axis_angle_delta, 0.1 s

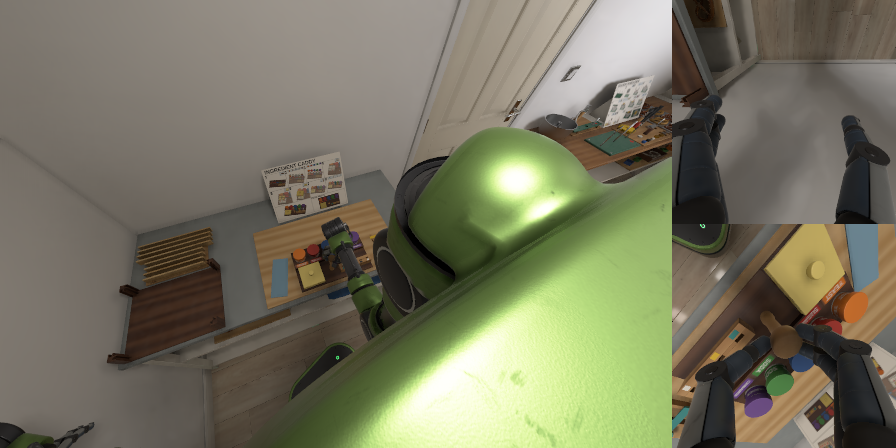R 403 -346 135, 30 16 -94, 83 44 34, 26, tips 0 -22 145, 12 21 146, -12 21 147. L 407 530 243, 11 8 -99, -86 50 -6, 126, tips 0 75 145, 12 -74 147, -12 -74 147. Base. Head -45 55. Camera 83 -50 1030, 40 -40 -82, -70 -71 0

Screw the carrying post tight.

right position: 0.1 0.2 0.1; rotation: 0.00 0.00 -1.00 36.5; gripper: 1.2; thumb: 0.0 1.1 -0.3; index: 0.0 -0.8 -0.2; middle: 0.0 -0.9 -0.3
left position: 0.0 0.0 0.0
base: 0.0 0.0 0.0
